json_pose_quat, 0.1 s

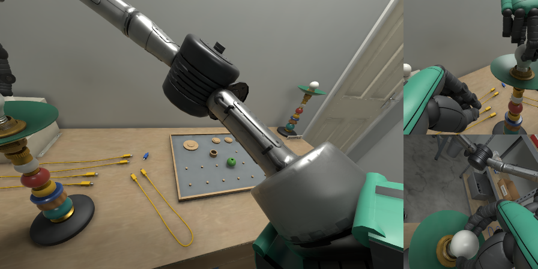R 527 45 357, -1 1 -100, -50 87 1, 38, tips 15 20 124, 23 74 125, 6 73 125, -10 40 63, -21 40 57. L 565 208 317, -23 -57 -79, -73 63 -25, 0, tips 14 -43 124, 22 -52 126, 4 -52 125, -12 -51 122, -28 -53 109. Base. Head -41 24. Camera 174 -61 471, 58 -60 -56, -64 -76 15
{"right": {"position": [0.527, 0.045, 0.357], "rotation": [0.005, 0.256, -0.967, -0.006], "gripper": 0.038, "thumb": [0.015, 0.020, 0.124], "index": [0.023, 0.074, 0.125], "middle": [0.006, 0.073, 0.125], "ring": [-0.010, 0.040, 0.063], "little": [-0.021, 0.040, 0.057]}, "left": {"position": [0.565, 0.208, 0.317], "rotation": [0.227, 0.358, -0.875, 0.235], "gripper": 0.000, "thumb": [0.014, -0.043, 0.124], "index": [0.022, -0.052, 0.126], "middle": [0.004, -0.052, 0.125], "ring": [-0.012, -0.051, 0.122], "little": [-0.028, -0.053, 0.109]}, "base": [0.000, 0.000, 0.000], "head": [-0.714, 0.418]}

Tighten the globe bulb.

{"right": {"position": [0.527, 0.045, 0.358], "rotation": [0.005, 0.237, -0.971, -0.006], "gripper": 0.023, "thumb": [0.016, 0.034, 0.122], "index": [0.023, 0.065, 0.124], "middle": [0.006, 0.067, 0.124], "ring": [-0.010, 0.040, 0.061], "little": [-0.020, 0.040, 0.055]}, "left": {"position": [0.565, 0.209, 0.317], "thumb": [0.015, -0.046, 0.123], "index": [0.021, -0.049, 0.125], "ring": [-0.012, -0.052, 0.122]}}
